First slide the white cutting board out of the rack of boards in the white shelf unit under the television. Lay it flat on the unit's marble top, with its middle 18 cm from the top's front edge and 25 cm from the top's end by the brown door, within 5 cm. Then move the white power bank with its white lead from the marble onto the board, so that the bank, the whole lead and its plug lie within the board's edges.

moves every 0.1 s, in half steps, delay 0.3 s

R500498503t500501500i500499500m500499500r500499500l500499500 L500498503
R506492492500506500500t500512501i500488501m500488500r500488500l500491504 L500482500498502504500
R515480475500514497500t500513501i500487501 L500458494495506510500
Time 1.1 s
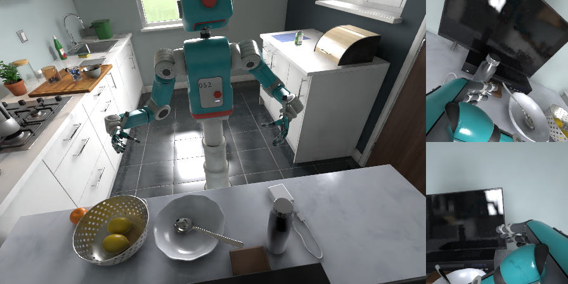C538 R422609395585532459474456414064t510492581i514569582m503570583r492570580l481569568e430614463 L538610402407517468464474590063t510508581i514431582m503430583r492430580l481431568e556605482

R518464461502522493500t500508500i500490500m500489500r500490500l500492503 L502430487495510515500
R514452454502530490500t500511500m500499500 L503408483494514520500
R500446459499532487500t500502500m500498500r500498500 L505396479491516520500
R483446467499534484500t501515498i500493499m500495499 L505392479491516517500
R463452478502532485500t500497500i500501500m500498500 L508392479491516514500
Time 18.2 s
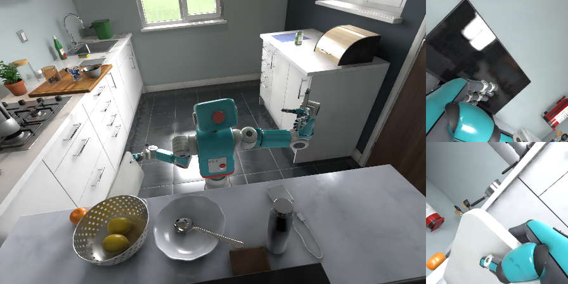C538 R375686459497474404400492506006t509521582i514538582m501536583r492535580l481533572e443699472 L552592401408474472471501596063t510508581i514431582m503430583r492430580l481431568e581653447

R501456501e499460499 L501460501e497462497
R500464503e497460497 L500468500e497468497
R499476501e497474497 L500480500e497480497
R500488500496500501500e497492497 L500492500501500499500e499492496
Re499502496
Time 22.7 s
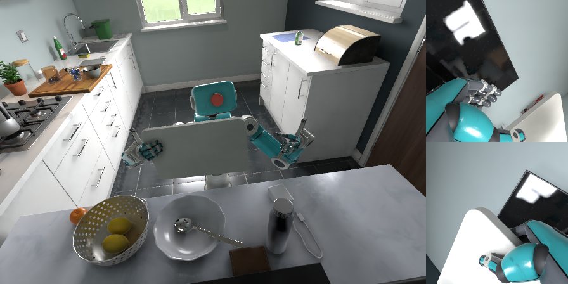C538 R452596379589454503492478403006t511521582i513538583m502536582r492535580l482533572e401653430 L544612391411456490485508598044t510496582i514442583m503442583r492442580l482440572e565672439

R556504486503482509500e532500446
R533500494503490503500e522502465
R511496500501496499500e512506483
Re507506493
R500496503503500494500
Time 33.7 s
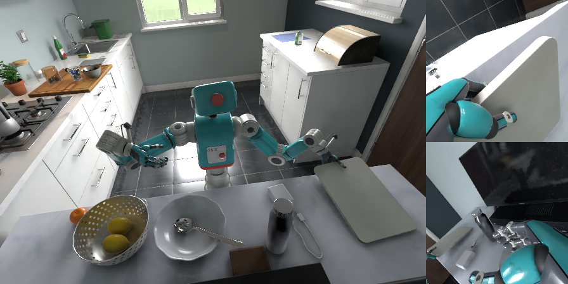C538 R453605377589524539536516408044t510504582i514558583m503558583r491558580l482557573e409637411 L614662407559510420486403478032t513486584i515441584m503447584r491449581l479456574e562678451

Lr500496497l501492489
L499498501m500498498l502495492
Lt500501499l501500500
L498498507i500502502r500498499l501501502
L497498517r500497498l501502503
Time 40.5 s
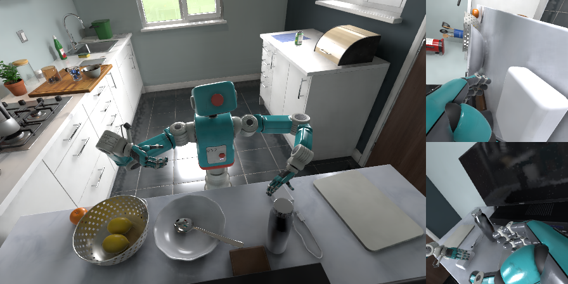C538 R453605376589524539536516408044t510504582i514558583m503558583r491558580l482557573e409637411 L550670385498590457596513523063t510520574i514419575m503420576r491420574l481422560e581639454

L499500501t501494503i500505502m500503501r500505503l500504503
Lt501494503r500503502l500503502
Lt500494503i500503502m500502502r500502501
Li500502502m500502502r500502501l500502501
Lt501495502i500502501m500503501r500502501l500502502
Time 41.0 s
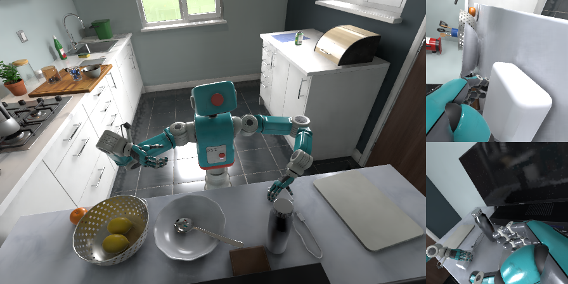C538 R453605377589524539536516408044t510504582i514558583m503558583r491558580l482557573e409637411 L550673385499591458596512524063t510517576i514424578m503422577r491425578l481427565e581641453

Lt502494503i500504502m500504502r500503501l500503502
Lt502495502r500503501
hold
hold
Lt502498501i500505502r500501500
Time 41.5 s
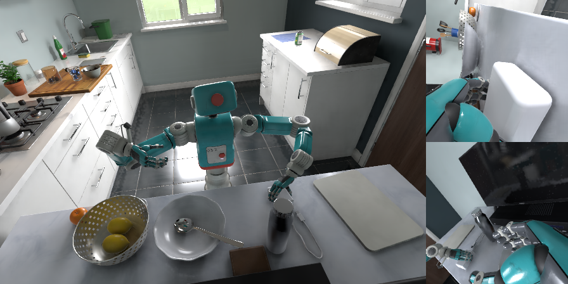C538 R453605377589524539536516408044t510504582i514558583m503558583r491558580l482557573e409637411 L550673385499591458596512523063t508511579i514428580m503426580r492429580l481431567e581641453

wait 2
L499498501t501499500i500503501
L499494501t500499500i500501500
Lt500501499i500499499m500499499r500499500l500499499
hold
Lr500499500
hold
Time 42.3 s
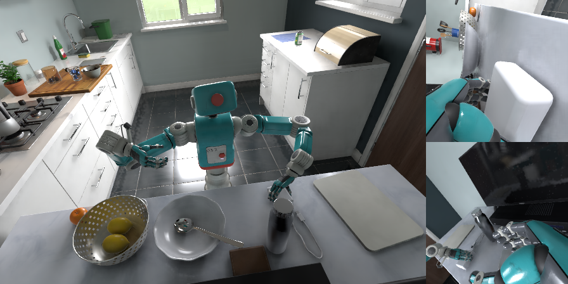C538 R453605377589524539536516408044t510504582i514558583m503558583r491558580l482557573e409637411 L550673385498591458596512523063t509509580i514427580m503428581r492431580l481432568e581641452

hold
Lt502493504i500509504m500509503r500505500l500501501
Lt502491504i500510504
Lt501499501i500507502m500505502r500502500
Lt501484503i500505501m500497499r500499500
Lt502467501i500512502m500502499
Lt502455496i499519502m500507499r500503501
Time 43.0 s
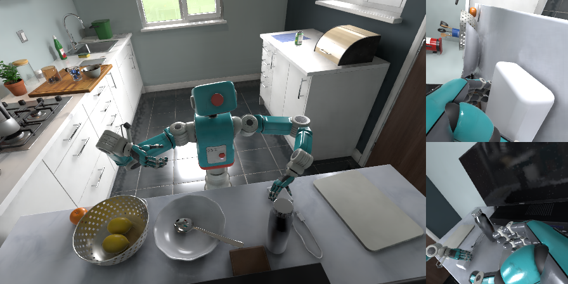C538 R453605377589524539536516408044t510504582i514558583m503558583r491558580l482557573e409637411 L550672385498591458596513523063t509511580i514429581m503432582r492432580l481432568e581640453

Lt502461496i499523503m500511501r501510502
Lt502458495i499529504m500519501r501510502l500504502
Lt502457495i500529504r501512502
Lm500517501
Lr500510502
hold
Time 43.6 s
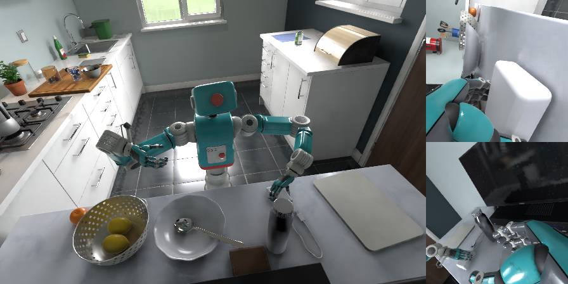C538 R453605377589524539536516408044t510504582i514558583m503558583r491558580l482557573e409637411 L549672385498591458596513523063t509505582i513429581m503431582r492430580l481434569e581640453

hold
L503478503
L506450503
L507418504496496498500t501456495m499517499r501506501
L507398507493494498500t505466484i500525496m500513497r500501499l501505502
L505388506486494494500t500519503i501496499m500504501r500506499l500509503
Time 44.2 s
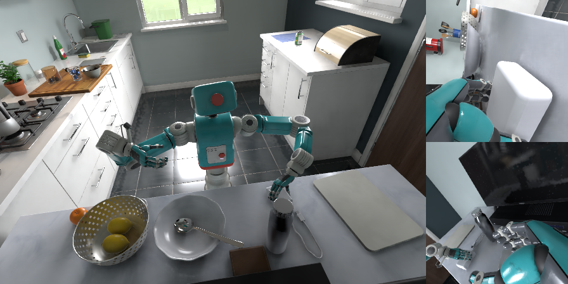C538 R453605377589524539536516408044t510504582i514558583m503558583r491558580l482557573e409637411 L550671385498591458596513523063t509505582i514428581m503431583r491433581l481436570e581640453

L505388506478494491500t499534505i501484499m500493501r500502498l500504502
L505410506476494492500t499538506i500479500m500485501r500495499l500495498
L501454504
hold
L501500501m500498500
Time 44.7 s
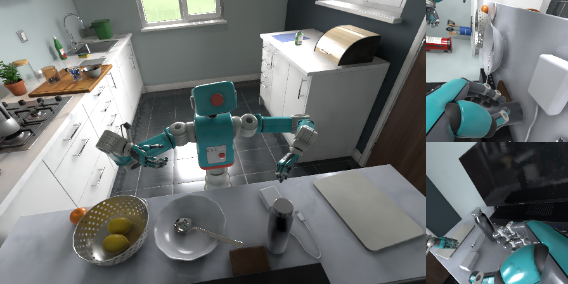C538 R453605377589524539536516408044t510504582i514558583m503558583r491558580l482557573e409637411 L552642385505585447596512527029t510485582i514447583m503446583r492443581l481442572e581636452

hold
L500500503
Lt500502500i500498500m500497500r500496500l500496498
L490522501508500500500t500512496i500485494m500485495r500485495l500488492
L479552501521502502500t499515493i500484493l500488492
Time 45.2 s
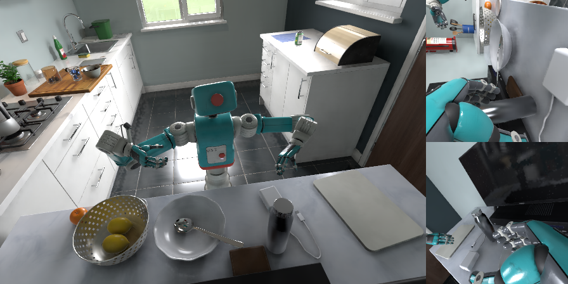C538 R453605377589524539536516408044t510504582i514558583m503558583r491558580l482557573e409637411 L552639385506583444596512527055t510502583i514437583m503436583r492436580l482437571e581636452

L470570498528504504500m500489495
L468574497531504504500t500507496r500495497l499495496
L469574499531502504500
L469574499531502504500
L477552499523502504500
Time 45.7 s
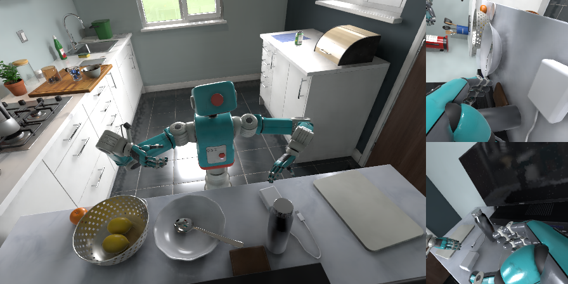C538 R453605377589524539536516408044t510504582i514558583m503558583r491558580l482557573e409637411 L547650385503590457596509527063t509516576i514421576m503421578r492422576l482427564e581638449

L490522501l500498498
Ll500498498
hold
hold
L500516500t500497502i500505503m500504502r500505503l499501501
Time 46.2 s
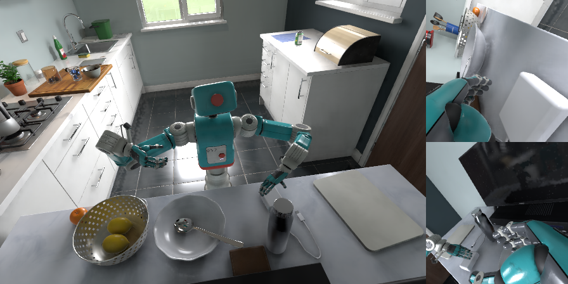C538 R453605377589524539536516408044t510504582i514558583m503558583r491558580l482557573e409637411 L542663384500597475596507527063t510518576i514420576m503420577r492419574l482425563e579644443

L500534500t500494503i500503501m500502500
L500544500500498500500t501484506i500508503m500505501
L500540500t501498501i500502501m500502501
L500524500t500492502i500504502m500502501
Lt500508497i500498500m500500501
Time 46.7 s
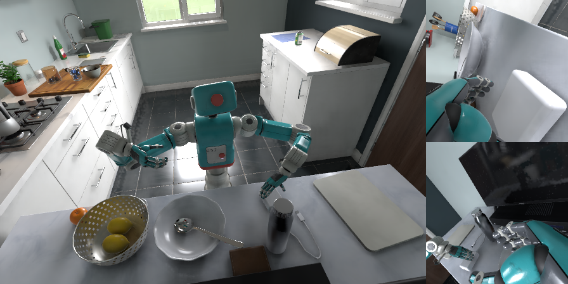C538 R453605377589524539536516408044t510504582i514558583m503558583r491558580l482557573e409637411 L542668384500597475596507527063t509514578i514424578m503423578r492424577l481426564e579644443

L500500503t500501500i500499500
Lt500490502i500505502m500503501r500504503l500504503
Lt500502499i501500500m500499500r500500501l500499499
Lt500495502i500503502m500510503r500510503l500507504
Lt500506498i500498499m500510503r500506502
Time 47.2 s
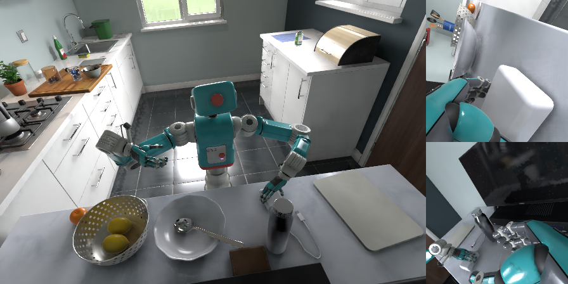C538 R453605377589524539536516408044t510504582i514558583m503558583r491558580l482557573e409637411 L542672384500597475596507528063t510511580i514425579m503425579r492424577l481427564e579646444

Lt500502499i500500499m500502501r500503501l500502501
Lt500485502i500508502m500497499
Lt501467502i500516504m500503500r500502501
Lt502456496i500523504m500510501r500507501l500498499
Li500522503r501509502
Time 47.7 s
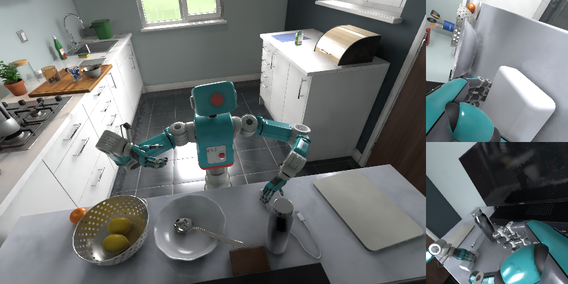C538 R453605377589524539536516408044t510504582i514558583m503558583r491558580l482557573e409637411 L542672384500597475596507528063t510510580i514426579m503431582r492431580l482435569e579646444

Lt502460494
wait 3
L499500501
L499496501
L499492501
L499486501
L498482504
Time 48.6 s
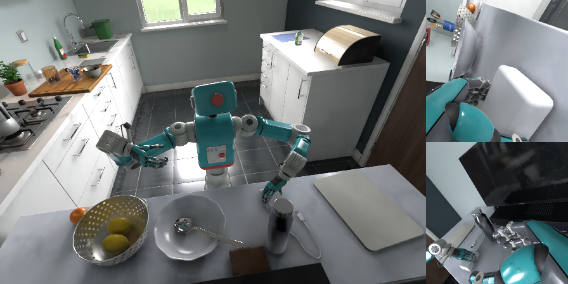C538 R453605377589524539536516408044t510504582i514558583m503558583r491558580l482557573e409637411 L542672384500597475596507528063t510503582i514430580m503430582r492430580l482432568e579646444

L498486504
L500492503t500462494i500524503m500512500r500510502
hold
L500496503
hold
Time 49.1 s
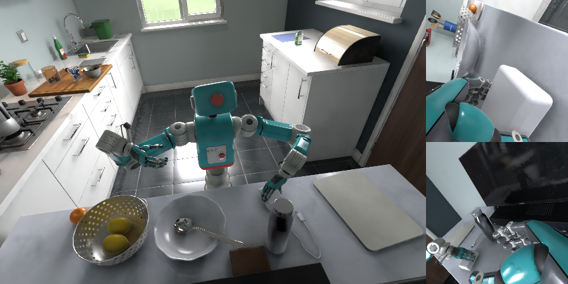C538 R453605377589524539536516408044t510504582i514558583m503558583r491558580l482557573e409637411 L542670384501597475596507528063t511502582i514428580m503429582r492429580l482432568e579645444

L504484504
L510464505
L514436506497498500500
L520410506496496498500t499463494m501512500
L522394509489494497500
L522390509482492495500
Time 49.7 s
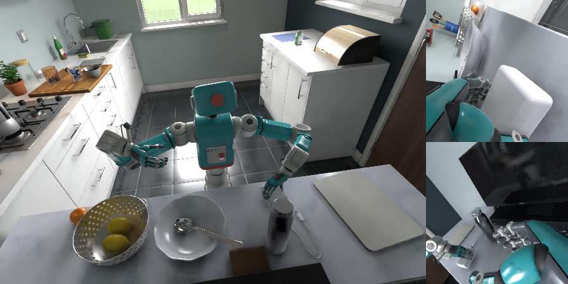C538 R453605377589524539536516408044t510504582i514558583m503558583r491558580l482557573e409637411 L543665384501597475596507528063t511502582i514429580m502429582r491429580l482432568e580644444

L522390509473490492500
L522390509469490490500e498470486
L521392508468490489500t498463494e496470481
L518392505468490489500e488470473
L515392505466490488500e486466467
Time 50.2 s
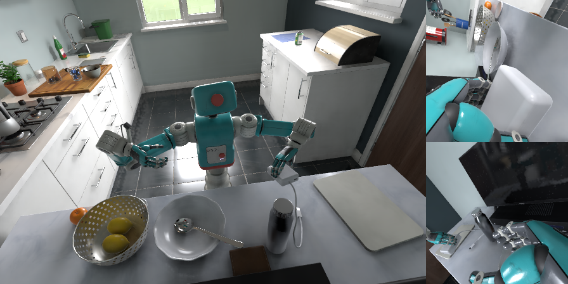C538 R453605377589524539536516408044t510504582i514558583m503558583r491558580l482557573e409637411 L550637385507591460594507533063t511502582i514429580m503429582r492429580l482432568e580638442

L513392505466492488500e481456465
L515398505466492488500e482458475
L522408506468490486500
L534424510469490485500
L543440514472490482500
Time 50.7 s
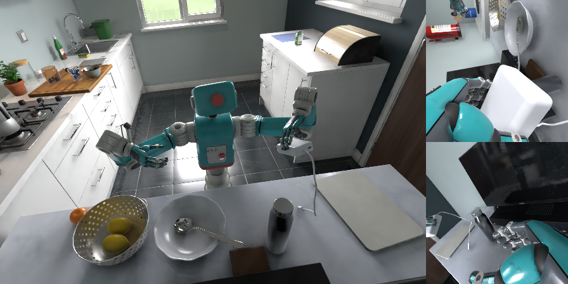C538 R453605377589524539536516408044t510504582i514558583m503558583r491558580l482557573e409637411 L555608386520575437592508539063t510502582i514429580m503429581r492429580l482432568e577629436

L553456519478488479500
L563474523487486480500
L573488528496484481500t498463494i500525503r501511502
L582494532503484483500
L588498536509484486500
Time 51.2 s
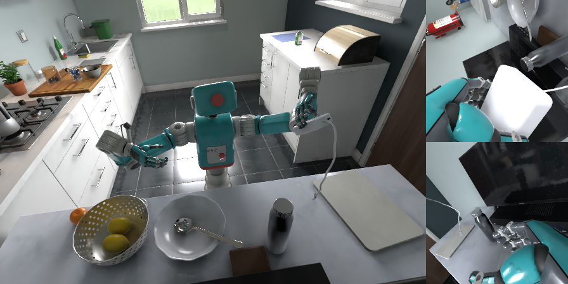C538 R453605377589524539536516408044t510504582i514558583m503558583r491558580l482557573e409637411 L566592388537554424589504546063t510502582i514429580m503429581r492429580l482432568e575621435

L589498540510484488500
L585500538509484489500
L578502534509484492500
L570510531507486493500
L560522526506488495500
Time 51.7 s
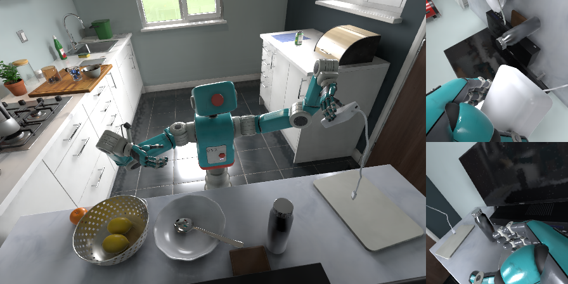C538 R453605377589524539536516408044t510504582i514558583m503558583r491558580l482557573e409637411 L589591397554551433581490558063t510502582i514429580m503429581r492429580l482432568e575618440

L552540520503488497500
L543556514501490499500
L534572501500494500500
L526584484499498501500t499464495r500512502
L517592468498500507500
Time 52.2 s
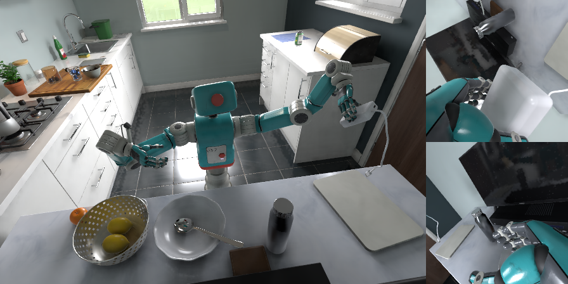C538 R453605377589524539536516408044t510504582i514558583m503558583r491558580l482557573e409637411 L606598403563552443573484566063t510502582i514429580m503429581r492429580l482432568e576617444

L509596456500502511500
L500598450502504517500
L496598449505504523500
L491598459510502526500
L490596474515502527500
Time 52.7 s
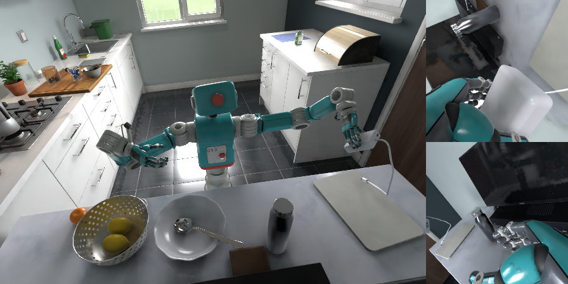C538 R453605377589524539536516408044t510504582i514558583m503558583r491558580l482557573e409637411 L612621396561555443573487567063t510502582i514429580m503429581r492429580l482432568e581632455

L486592491517502527500
L484584504519500526500
L483576511520500525500
L483566511520500525500t500464495i499525503
L484558509520502525500
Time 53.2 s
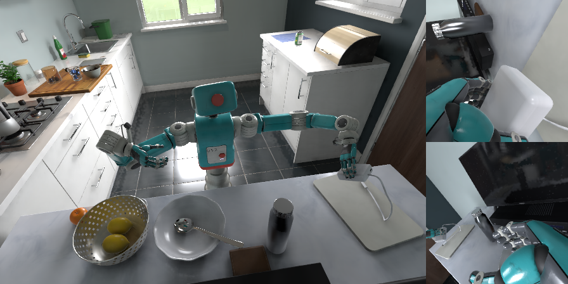C538 R453605377589524539536516408044t510504582i514558583m503558583r491558580l482557573e409637411 L610647388545574450576497565063t510502582i514429580m503429581r492429580l482432568e581635457

L486548508520502525500
L487538507520502525500
L490530507520500525500
L494520505518500522500e499506455
L496512504514500517500e496502457
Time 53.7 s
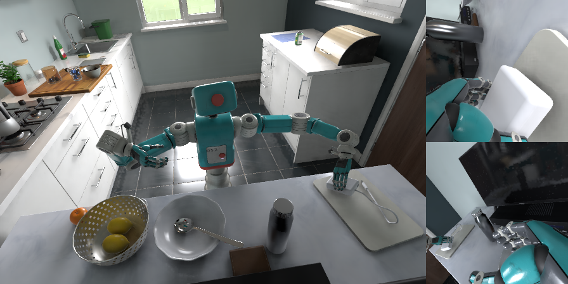C538 R453605377589524539536516408044t510504582i514558583m503558583r491558580l482557573e409637411 L606664390526590465577503564063t510502582i514428580m503429581r492429580l482432568e581637454

L497504503510500510500
hold
hold
hold
hold
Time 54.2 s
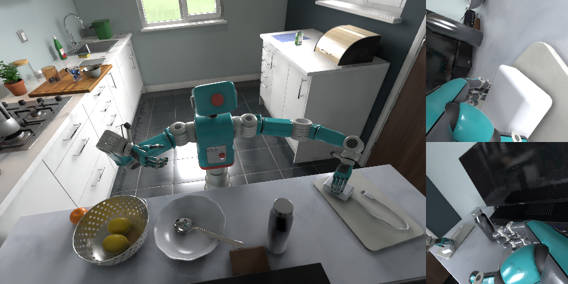C538 R453605377589524539536516408044t510504582i514558583m503558583r491558580l482557573e409637411 L605669391511597477576507564063t510502582i513428580m503429581r492429580l482432568e580639445

hold
hold
hold
hold
Lt500465495m500513501r500513502
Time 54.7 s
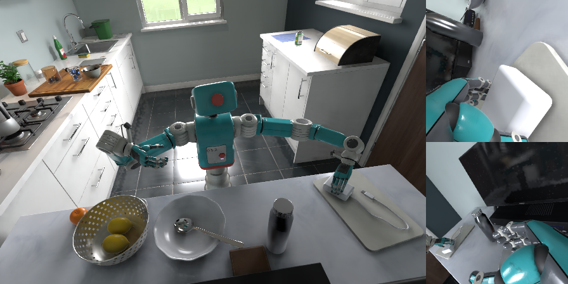C538 R453605377589524539536516408044t510504582i514558583m503558583r491558580l482557573e409637411 L605669391511597477576507565063t510502582i513428580m503429581r492429580l482432568e580639445

hold
L496500501t499482500i500513503m500507501r500506502
Lt499500500i500500501m501500500r501500500
L497498503t499502500i500498499m500497498r500497499l500498499
Lt499503500i500496498m500495497r500496497
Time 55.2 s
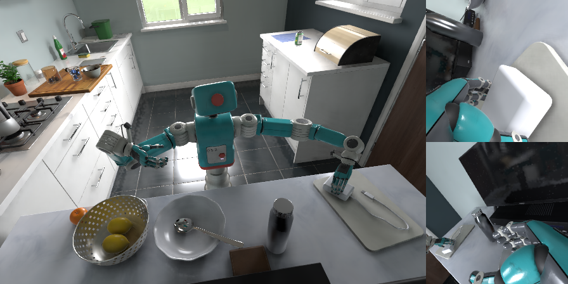C538 R453605377589524539536516408044t510504582i514558583m503558583r491558580l482557573e409637411 L605669391511597477576507564063t511502582i513428580m503429582r491429580l482432568e580639445

Lt500508498i500492494m500491494r500493495l500491493
Lt501513494i501490493m500494497r500493496
Lt500511493i501495496m500497499r500495497
Lt499505497i501501502
Li500505504l499498498
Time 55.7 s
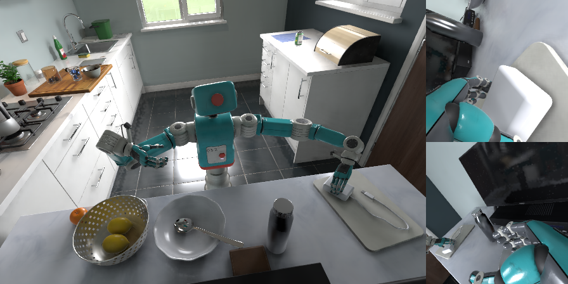C538 R453605377589524539536516408044t510504582i514558583m503558583r491558580l482557573e409637411 L605669391511597477576507565063t510510580i513421576m503422577r491424577l482427565e580639445

Lt500498501i500504503
Lt500499500
hold
hold
hold
hold
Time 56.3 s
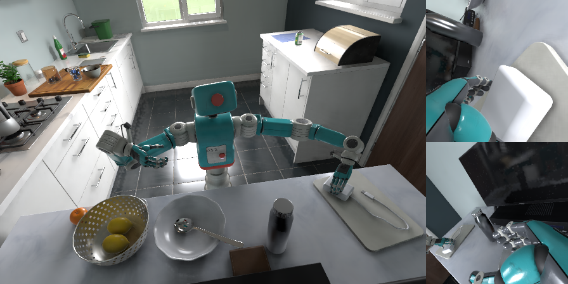C538 R453605377589524539536516408044t510504582i514558583m503558583r491558580l482557573e409637411 L605669391511597477576506564063t510517576i514422577m503421577r491420575l482425563e580639445

hold
L497490503
L496476504500496494500
L493460507502490490500
L488442511503486486500
L480430516503484483500
L468420522502480479500
L461416528502478476500
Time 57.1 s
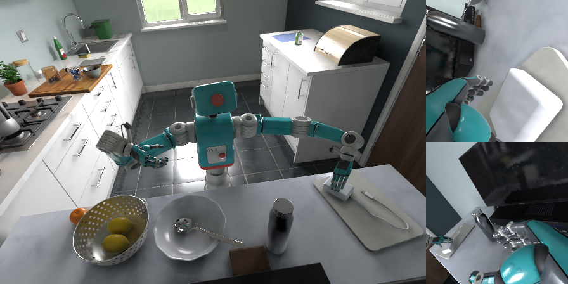C538 R453605377589524539536516408044t510504582i514558583m503558583r491558580l482557573e409637411 L605663392517596479573502568063t510517576i514422577m503421578r491420575l482425563e581637448

L458416531505478476500
L455416531505478476500
L457416530504478477500
L462424527502478479500
L470440523503482483500
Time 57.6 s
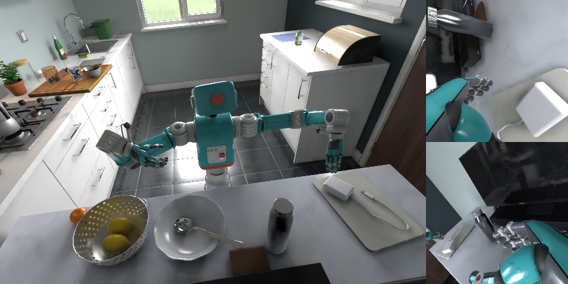C538 R453605377589524539536516408044t510504582i514558583m503558583r491558580l482557573e409637411 L597642398539591488558486580063t510517576i514422577m503421578r491420575l482425563e581634457

L480462516502490490500
hold
hold
hold
hold
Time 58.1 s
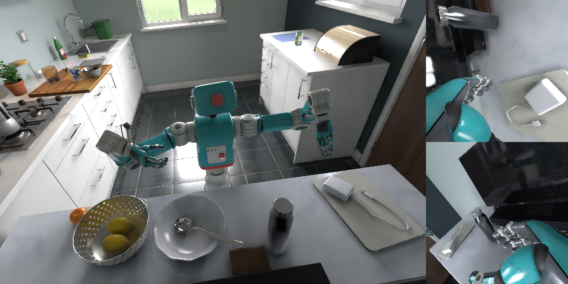C538 R453605377589524539536516408044t510504582i514558583m503558583r491558580l482557573e409637411 L589626404553585496543477587063t510517576i514422577m503421578r491420575l482425563e581631453

hold
L499500501
hold
L499500501
hold
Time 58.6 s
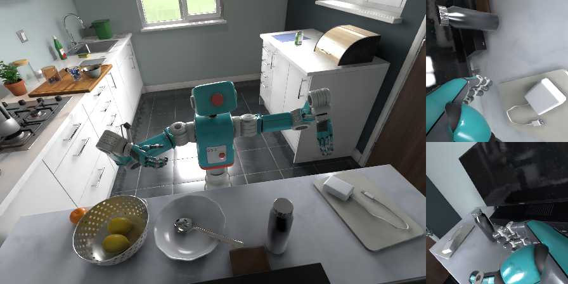C538 R453605377589524539536516408044t510504582i514558583m503558583r491558580l482557573e409637411 L589627404553585496543477587063t510517576i514422577m503421578r491420575l482425563e581631453

hold
hold
hold
hold
hold
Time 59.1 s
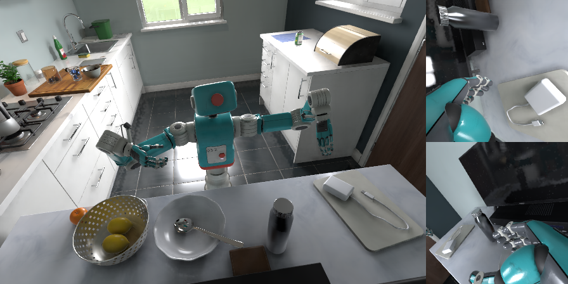C538 R453605377589524539536516408044t510504582i514558583m503558583r491558580l482557573e409637411 L589627404553585496543477587063t510517576i514422577m503421578r491420575l482425563e581631453

done
